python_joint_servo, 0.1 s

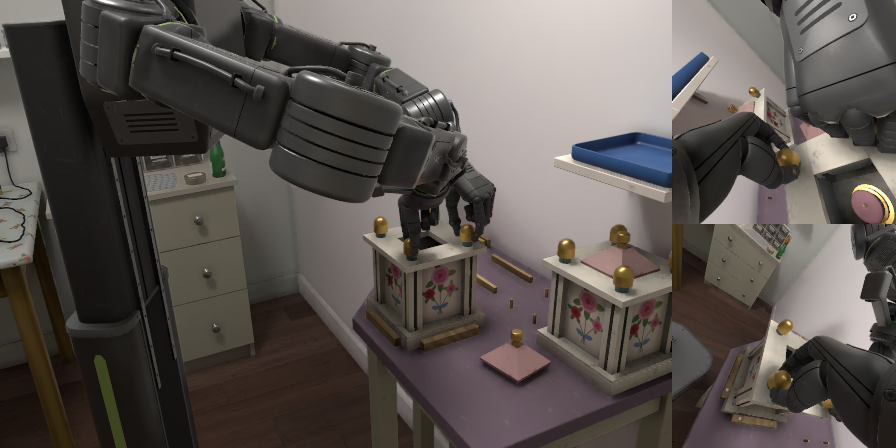R joints 75 41 -101 111 92 -43 -35, 395 -42 173, 0 -2 -100, -13 99 -2, 7, tips 13 26 103, 15 56 105, 5 36 58, -8 33 53, -18 33 48. L joints 65 33 -88 106 46 -54 35, 486 7 174, -1 2 -100, -69 72 2, 9, tips 13 -24 104, 13 -56 105, 6 -37 61, -8 -34 54, -18 -33 49. Torso joints 850. Base. Camera 352 -877 555, -8 92 -37, 100 6 -6
right.servo_j([1.307, 0.721, -1.767, 1.935, 1.599, -0.752, -0.616])
right.gripper.move(0.007)
right.move_thumb(0.013, 0.026, 0.103)
right.move_index(0.015, 0.056, 0.105)
right.move_middle(0.005, 0.036, 0.058)
right.move_ring(-0.008, 0.033, 0.053)
right.move_little(-0.018, 0.033, 0.048)
left.servo_j([1.126, 0.571, -1.533, 1.842, 0.801, -0.935, 0.609])
left.gripper.move(0.009)
left.move_thumb(0.013, -0.024, 0.104)
left.move_index(0.013, -0.056, 0.105)
left.move_middle(0.006, -0.037, 0.061)
left.move_ring(-0.008, -0.034, 0.054)
left.move_little(-0.018, -0.033, 0.049)
torso.move(0.850)
base.move(0.000, 0.000, 0.000)

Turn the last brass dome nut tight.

right.servo_j([1.170, 0.789, -1.676, 2.137, 0.890, -0.798, 0.378])
right.gripper.move(0.000)
right.move_thumb(0.015, 0.047, 0.096)
right.move_index(0.016, 0.037, 0.098)
right.move_middle(0.005, 0.036, 0.056)
right.move_ring(-0.008, 0.034, 0.051)
right.move_little(-0.017, 0.033, 0.046)
left.servo_j([1.218, 0.557, -1.588, 1.649, 1.459, -0.785, -0.354])
left.gripper.move(0.000)
left.move_thumb(0.014, -0.043, 0.097)
left.move_index(0.016, -0.036, 0.098)
left.move_middle(0.006, -0.037, 0.058)
left.move_ring(-0.008, -0.034, 0.052)
left.move_little(-0.017, -0.033, 0.047)
